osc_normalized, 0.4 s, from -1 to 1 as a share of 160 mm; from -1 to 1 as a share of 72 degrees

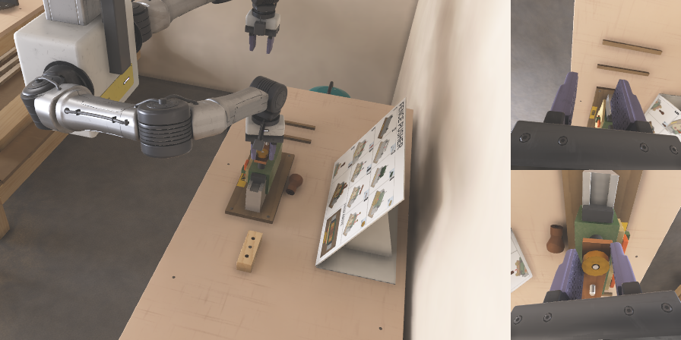R 524 -81 154, 0 0 -100, -97 -25 0, 35. L 420 320 248, 0 0 -100, 100 -1 0, 42. Base. Camera 716 -1164 989, -15 76 -63, 97 24 6

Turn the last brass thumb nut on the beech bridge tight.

[-0.003, 0.000, -0.006, 0.001, -0.005, 0.619, 0.26, 0.000, 0.000, 0.000, 0.000, 0.000, 0.000, 0.11, 0.000, 0.000, 0.000]
